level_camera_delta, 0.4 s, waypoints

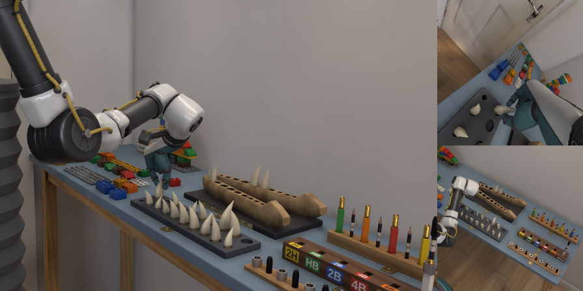R -131 342 1177, 11 98 18, -70 -5 71, 7, tips 15 30 124, 16 61 126, 6 43 74, -10 40 66, -22 39 60. Base. Camera 1195, 1 20 98, 100 -4 0

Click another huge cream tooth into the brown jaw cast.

R500503500500500500494t500503500i500495499m500500499r500499500l500500499 B500500500
